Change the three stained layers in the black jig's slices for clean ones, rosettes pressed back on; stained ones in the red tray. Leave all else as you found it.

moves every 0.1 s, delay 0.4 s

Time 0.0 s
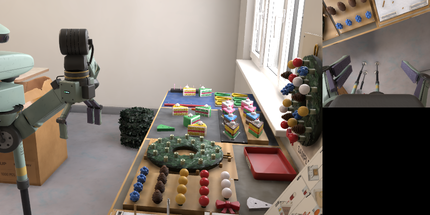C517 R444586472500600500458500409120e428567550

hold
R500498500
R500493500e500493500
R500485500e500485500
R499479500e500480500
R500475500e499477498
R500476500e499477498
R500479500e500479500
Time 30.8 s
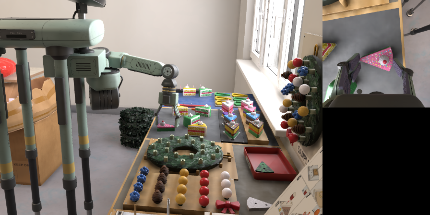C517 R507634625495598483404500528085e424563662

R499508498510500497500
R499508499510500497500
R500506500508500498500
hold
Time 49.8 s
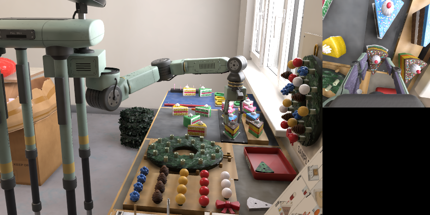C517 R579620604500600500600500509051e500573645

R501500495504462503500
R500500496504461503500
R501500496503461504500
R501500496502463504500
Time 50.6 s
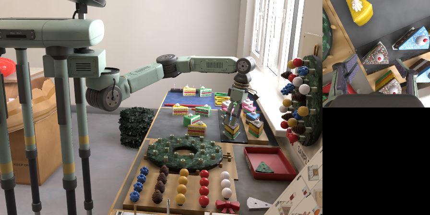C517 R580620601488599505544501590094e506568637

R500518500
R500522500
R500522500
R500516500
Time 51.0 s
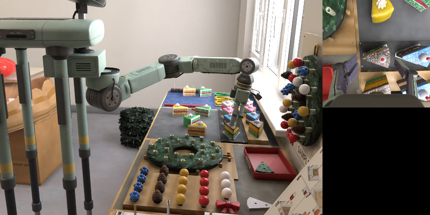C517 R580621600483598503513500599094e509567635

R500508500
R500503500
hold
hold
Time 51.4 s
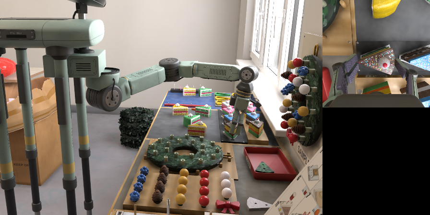C517 R580630600482598502512500599094e509571636

hold
R500500500500500500483
hold
hold
hold
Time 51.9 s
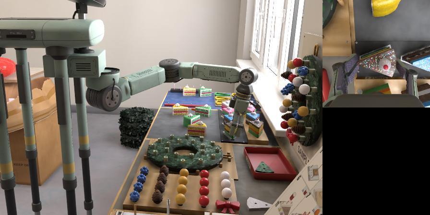C517 R580631600483598502512500599094e509573636

hold
hold
R500499500500500500493
R500498500500500500504
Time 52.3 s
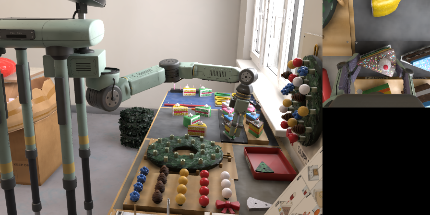C517 R580631600483598502512500599083e509573636

R500493500
R500486500
R500479500
R500474500
R499476500
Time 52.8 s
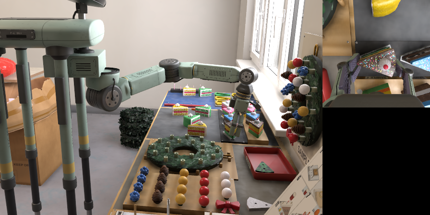C517 R580631600483598502512500599083e509572636

R497480500
R493485501
R488488502
R488490502
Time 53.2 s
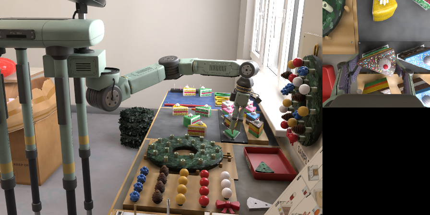C517 R580622600483598502512500599083e509568635

R493490501
R498491500
R499492500
R500494500
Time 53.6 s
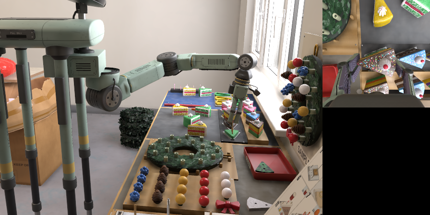C517 R577615600483599502512500599083e506565636

hold
R500499500
hold
hold
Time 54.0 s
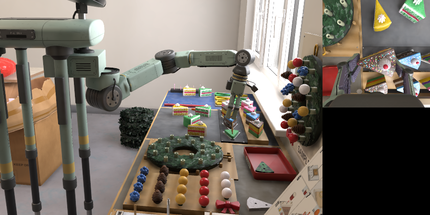C517 R575611600483598502512500599083e505562637

hold
R501500497500503500500
R501501493500508500500
R502502484500518500500
R504503476500529500500
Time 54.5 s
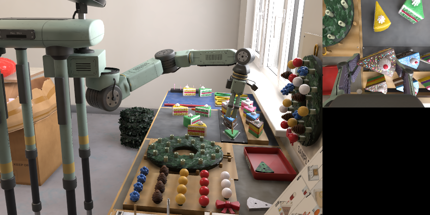C517 R575610600483598502512500599083e505562637

R505504468500537500500
R505504464500541500500e513495480
R505504464500541499500e512492480
R505503463500543499500
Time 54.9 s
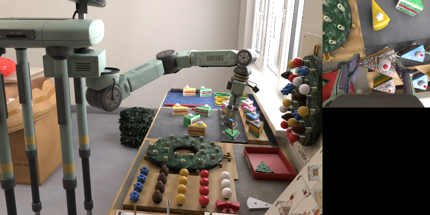C517 R576611595483598505532500595083e507562635

R505504463500543500500
R505505464499542500500
R504504463499542500500
R504503463500542500500
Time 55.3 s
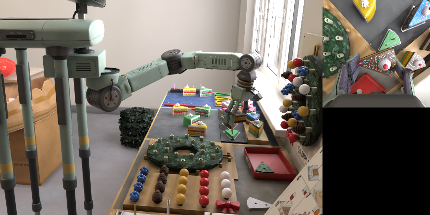C517 R579612580490598514581500559083e513561627

R505504462500543500500
R506504463499542500500
R506504463499543500500
R506504464500542500500
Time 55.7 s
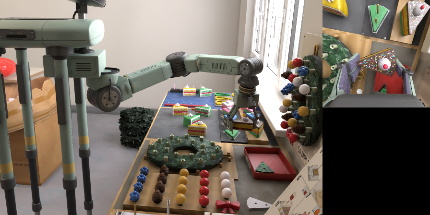C517 R581614564500598517600500497083e518562619

R506504464500542500500
R508504463500543499500
R509504463499543499500
R509504464500541500500
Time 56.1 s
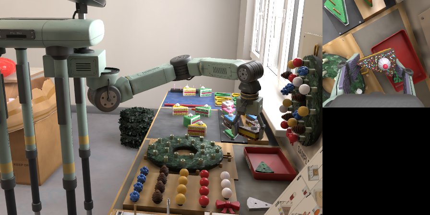C517 R583616547510599513578500438083e522565612

R509503469500537500500
R508503474500532500500
R505503484499520500500
R503502491499510499500
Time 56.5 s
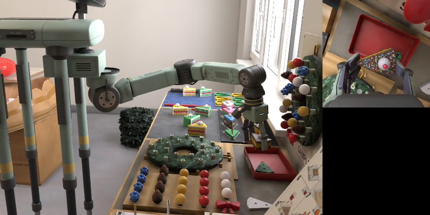C517 R587618531517598504526500403083e526568604

R501500498500503499500
R500500500500501500500
hold
hold
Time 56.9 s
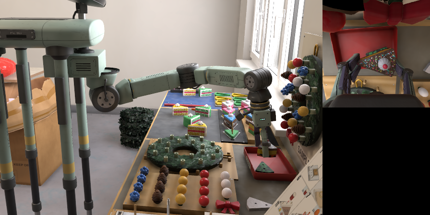C517 R590619522517599497486500401083e528571597

R500504500
R499509500
R499518500
R500525500
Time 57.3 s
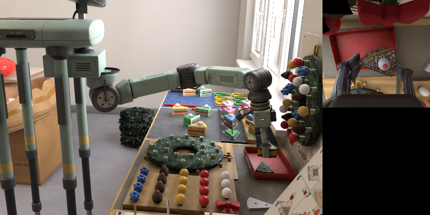C517 R590619521517598497484500401083e528571597

R500524500
R500520500
R500512500
R500506500
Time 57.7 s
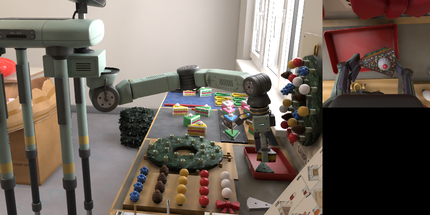C517 R590625521517598497484500401083e529573597

hold
hold
hold
R500501500500500500510
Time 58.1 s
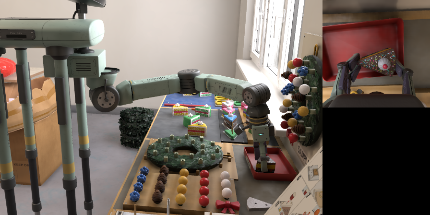C517 R590632521517598497484500401083e529577598

R500501500500500500508
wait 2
R500498500
R499496500
R499494500
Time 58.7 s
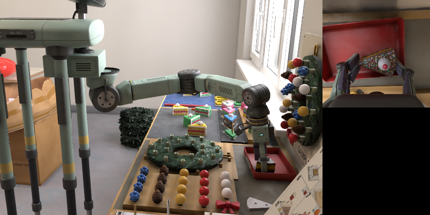C517 R590633521518598497484500401088e529577598

R500495500
R500496500
hold
hold
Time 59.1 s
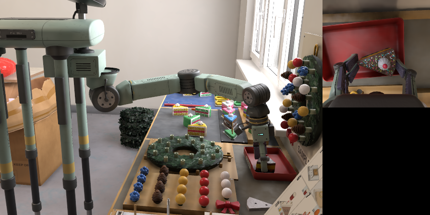C517 R590632521517598497484500401091e529577598

R500500500500500500486
hold
hold
hold
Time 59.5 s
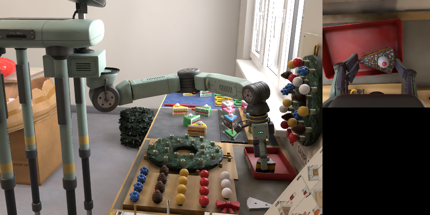C517 R590630521517598497484500401091e529576598

hold
hold
R500500500500500500493
R500497500500500500504
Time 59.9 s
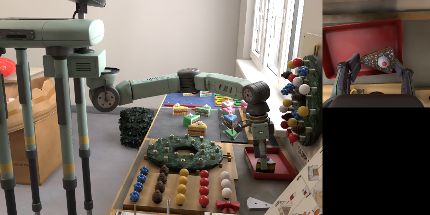C517 R590630521517598497484500401083e529576598

R500493500
R500486500
R500481500
R500484500
R500490500
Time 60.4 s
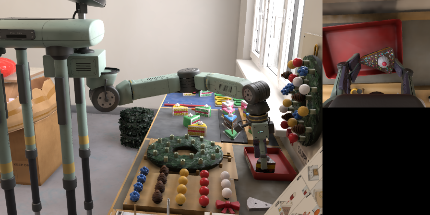C517 R590629521517598497484500401083e529576598

hold
R500499500
hold
hold
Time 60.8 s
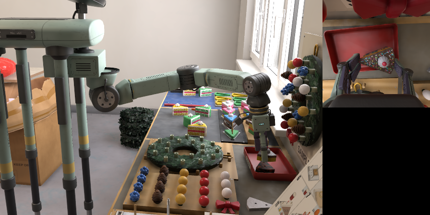C517 R590623521517598497484500401083e529572598

R499495504
R498489510500498500500
R496479523500494500500
R493473536500490501500
R491479546500488501500e486491535
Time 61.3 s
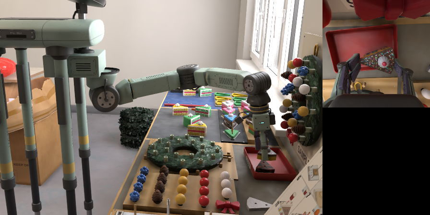C517 R590622522517598497484500401083e529572597

R490489551500488501500e484497539
R490497551500487501500
R489499552501486501500
R489500552501487500500
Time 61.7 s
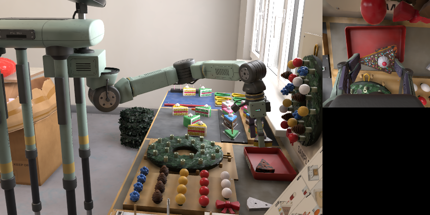C517 R587613534518598499495500400083e525567605

R490500552500487500500
R490500552500487501500
R490500552500487501500
R490501551501487500500
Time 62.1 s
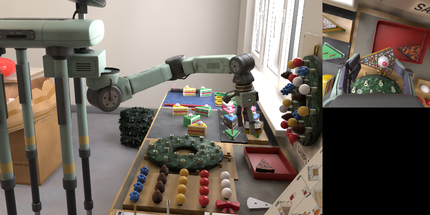C517 R582611556517598502515500401083e517566622

R489501553501486500500
R490500553500486501500
R490499553500487501500
R490500552500487500500
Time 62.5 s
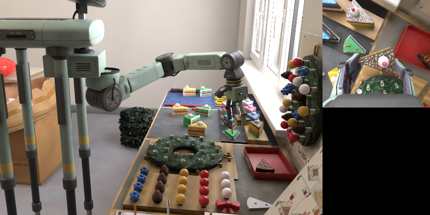C517 R578611579517598505534499406083e506566637

R489500552501487500500
R489500552501487500500
R490500551500487500500e475504515
R490500553500486500500e476506514
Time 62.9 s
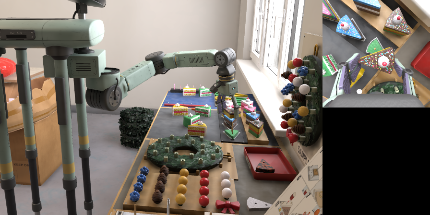C517 R573611602515599509552500415083e493566648

R490500552500486501500
R489500552501487501500
R489500553501487500500
R489500552501487500500
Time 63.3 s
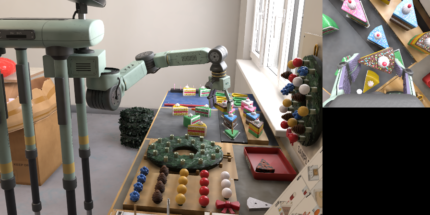C517 R568611625513599511568499427083e481567656

R489500552500486500500
R490500551500487500500
R489500553501487500500
R489500552501487500500
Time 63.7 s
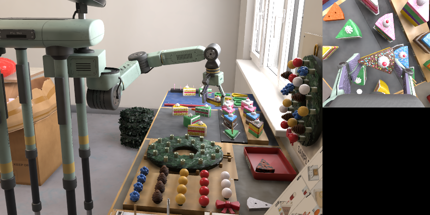C517 R563611648510599514582500442083e472568660

R490500552501486500500
R490500551501487500500
R491500548501488500500
R492500541501489500500
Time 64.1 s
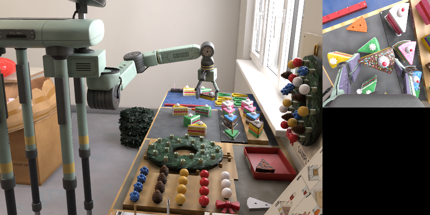C517 R558611671507599515592500460083e466568662

R494500529501492499500
R497500515
R499501506500499500500
R500506502
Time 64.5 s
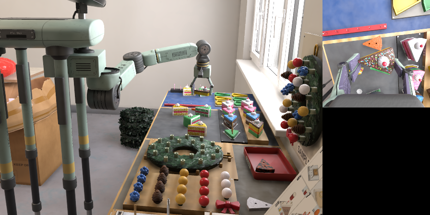C517 R553611693503599516598500479083e465568662

R501511500
R500511499
R500507499
R500503500
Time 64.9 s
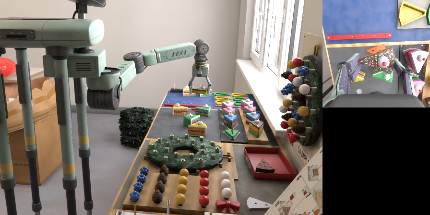C517 R552612699503599517599500484083e465568662

hold
hold
hold
R501504504500501500500
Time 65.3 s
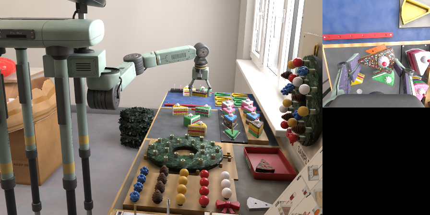C517 R552615699503599517599500484083e465570663

R501509507500503500500
R501520506
R500528503
R500532501
R500529500
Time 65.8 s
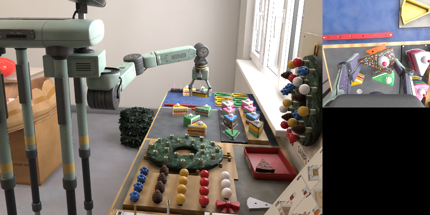C517 R552616699503599517599500483083e465571663

R500524500
R499518500
R500509500
R500504500500501500500
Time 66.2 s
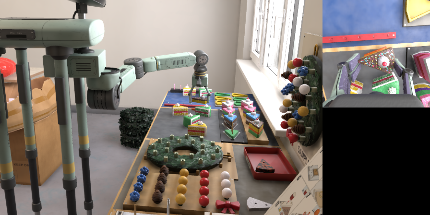C517 R552627701503599517598500481083e465576664

R500502500
R500501500500500500500
hold
hold
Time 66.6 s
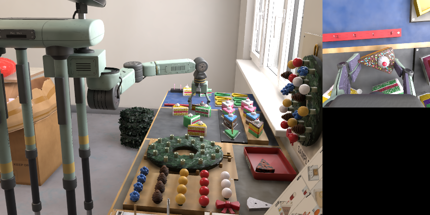C517 R552635701503599517598500481083e464580665

R500501500500500500510
R500501500500500500508
hold
hold
R500501500497500501500
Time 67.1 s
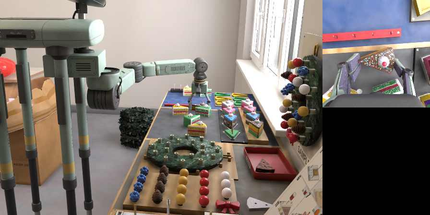C517 R552635701503598517598500481083e464580665

R500504500492500502500
R500505500489500502500
R500505501490500502500
R500503501493500501500
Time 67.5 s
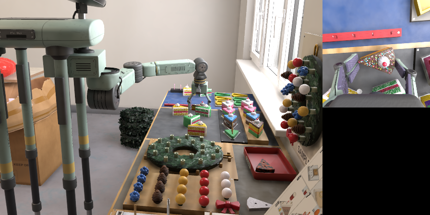C517 R552635701503599517598500481091e464580665

R501502500496500501500
hold
hold
hold
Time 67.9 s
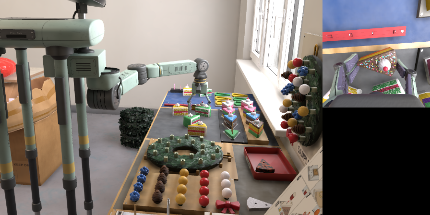C517 R552637701500600502598500481091e469582663

R500500500500500500486
hold
hold
hold
hold
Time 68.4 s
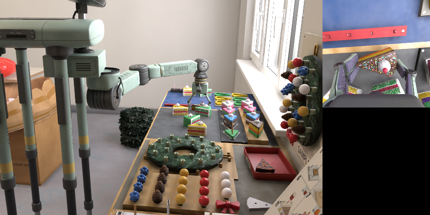C517 R552638701500600500598500481091e471583663

hold
R500498500500500500493
R500494500500500500504
R500486500
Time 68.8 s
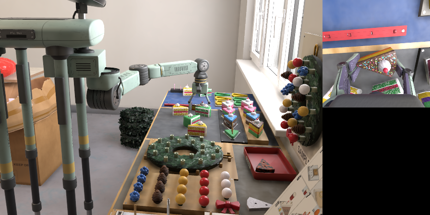C517 R552638701500600500598500481083e471583663

R500477500
R500475500
R500481500
R500489500
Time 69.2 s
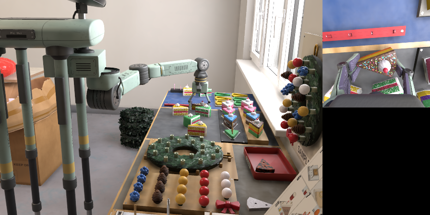C517 R552636701500600500598500481083e471582663

hold
hold
hold
hold
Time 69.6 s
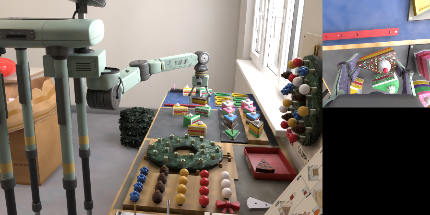C517 R552627701500600500598500481083e472578662

R500496500
R500491500
R500479500
R500471499500499500500
R502472491500496500500
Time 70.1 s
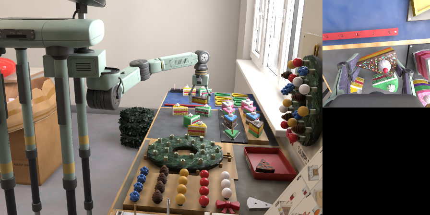C517 R552626701500600500598500481083e472577662

R505480481500492500500
R509490468500486500500
R512496457500480500500e496500501
R513499450500477500500e499502501
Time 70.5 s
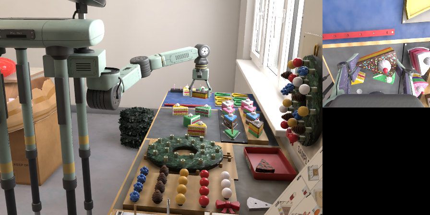C517 R552617701500600500598500482083e473573661

R513501449499476500500
R514501447499476500500
R514500448499476500500
R514500448499476500500
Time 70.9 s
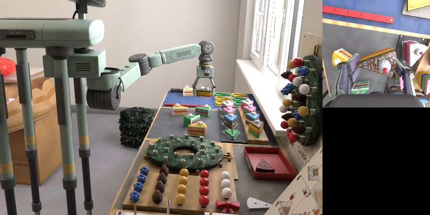C517 R557613685500600501600500506083e472570661

R514500447499476500500
R514500449500476500500
R514500448500476500500
R514500449499476500500
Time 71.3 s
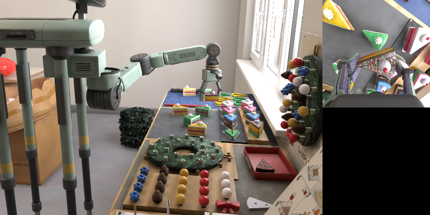C517 R563613663500600500591500541083e474570660

R514500447499475500500
R514500448500476500500
R513500449500476500500
R513500449500476499500
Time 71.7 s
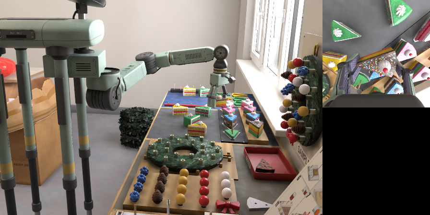C517 R569613640500600501571500571083e481568656

R513500451500477499500
R512500458499480500500
R509501467499484500500
R505506481500491500500
